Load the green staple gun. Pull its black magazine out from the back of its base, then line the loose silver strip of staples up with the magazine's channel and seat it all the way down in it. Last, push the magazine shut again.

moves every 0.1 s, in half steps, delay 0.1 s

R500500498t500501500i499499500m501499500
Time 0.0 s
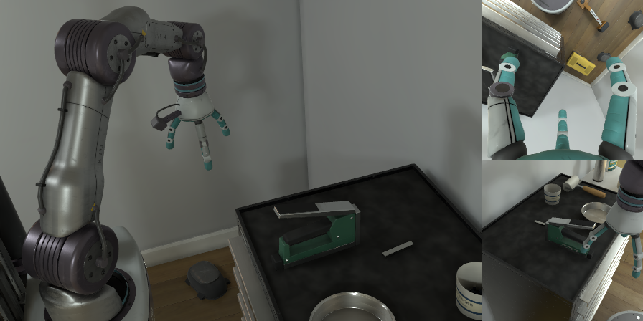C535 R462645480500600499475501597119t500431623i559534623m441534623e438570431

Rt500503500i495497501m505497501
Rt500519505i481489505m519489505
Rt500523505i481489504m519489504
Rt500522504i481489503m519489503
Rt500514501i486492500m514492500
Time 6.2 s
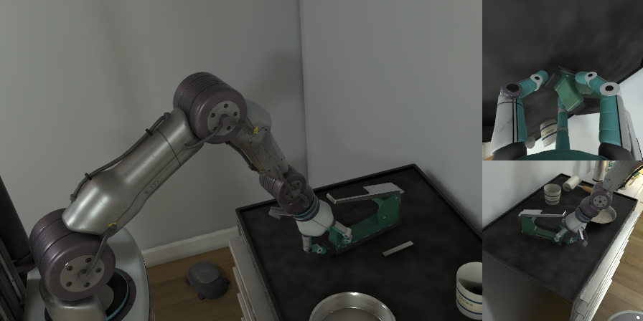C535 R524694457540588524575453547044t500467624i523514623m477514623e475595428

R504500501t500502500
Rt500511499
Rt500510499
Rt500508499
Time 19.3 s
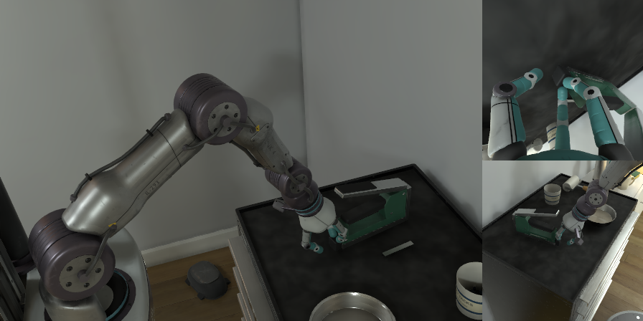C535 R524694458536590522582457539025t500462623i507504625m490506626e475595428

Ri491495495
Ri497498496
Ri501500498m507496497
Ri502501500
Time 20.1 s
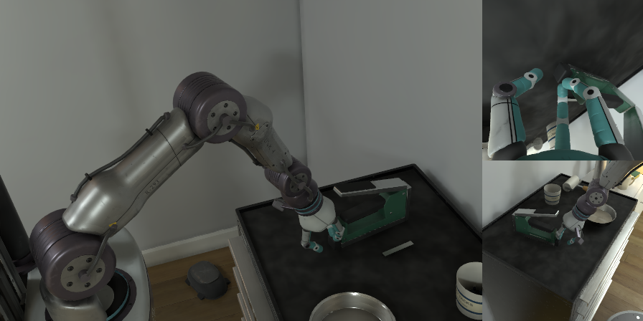C535 R524693458536591522582458539019t500462623i506504624m496502625e475594428

R486482510508520508500
R487490515511526512500i499499499
R488492519511528512500
R488494519511528512500
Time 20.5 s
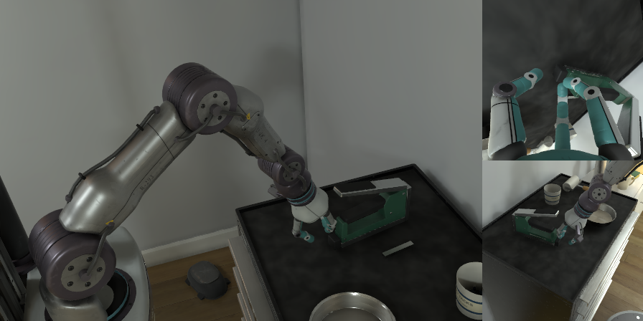C535 R520688460534591522588461525019t500462623i507504624m497502625e472590428

R488494517511528512500
R488492517511528510500
R487492515509526510500
R489494515508522508500
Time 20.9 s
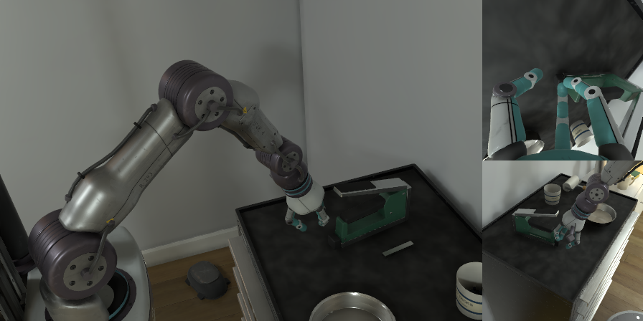C535 R518687465531592522594467503019t500462623i508504624m497502624e470590430

R492496510506518507500
R494498508505512505500
R495498503503508503500
hold
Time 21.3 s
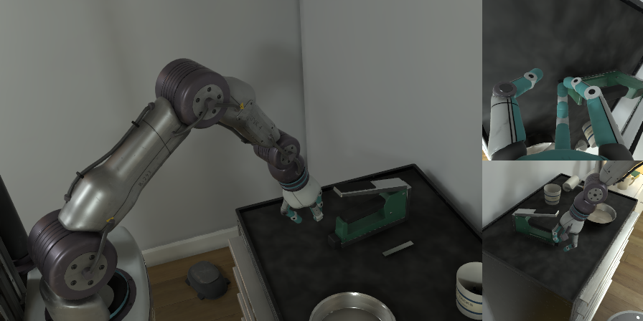C535 R516686468529593522595473487019t500462623i508504624m497502624e469590432

hold
Rt500504500i504502499m499501498
Rt500508500i508504500m492504501
Ri508504499m492504500
Ri508505499m492504500
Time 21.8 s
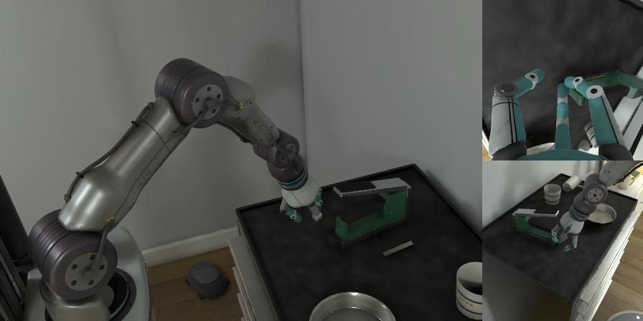C535 R516686468529593522595473486020t500466623i510506623m496502623e469590432

Ri509505500m492504500
Ri510506500m492504499
Ri511507501m491505500
Ri510506500m490506500
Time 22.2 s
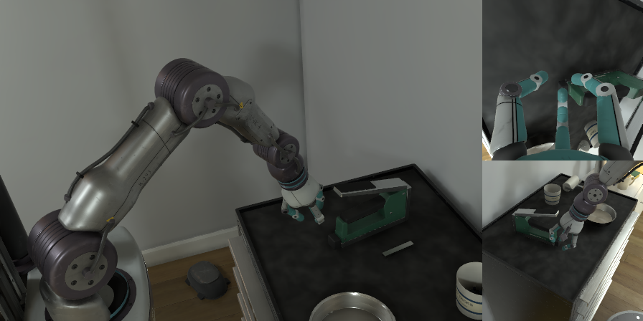C535 R516686468529593522595473487032t500470623i520512623m487508623e469590432

Rm488507501
Rm488507501
Rm488507500
Rm488507499
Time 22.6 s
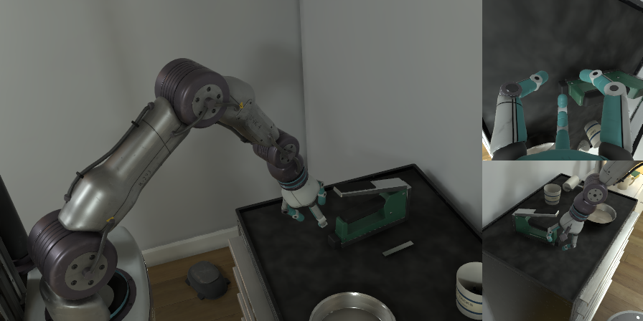C535 R516686468529593522595473487048t500470623i530517623m475514624e469590432

R501500498
R515512503502502500500
R527524508503504497500
R525528509503504497500
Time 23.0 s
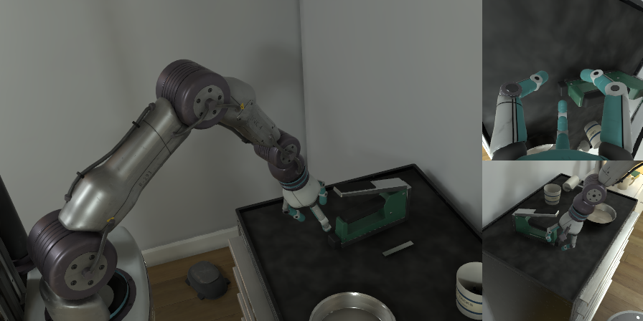C535 R518688469530593522595473485058t500470623i530517623m464521623e471593433

R513528503
R506524499
R501520496
R500518498m499501502
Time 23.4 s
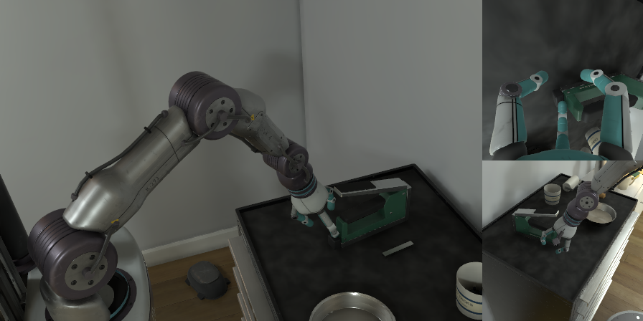C535 R521693470531592523595472484057t500470623i530517623m464521622e473597434

hold
R495514505m497502503
hold
Rm494504503
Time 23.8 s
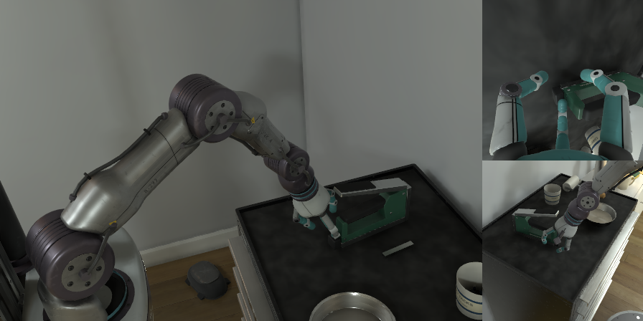C535 R522693468532592523595471484053t500470623i530517623m469518621e473598434

R491516514m491505502
R488516519m489506502
R489518521503502503500m488507502
R489520521m489506501
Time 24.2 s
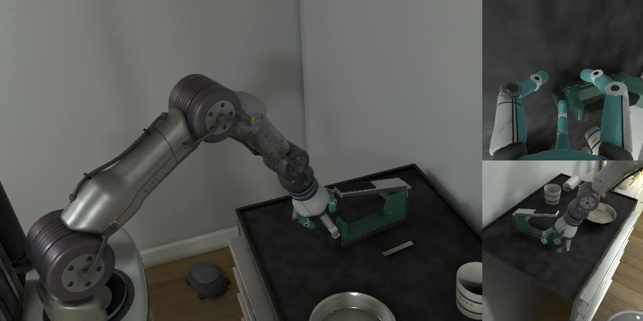C535 R521693469531592523595472484055t500470623i530517623m466519621e473598434

R489522521m492505502
R488522519m495503503
Rm500500504
Rm505497504
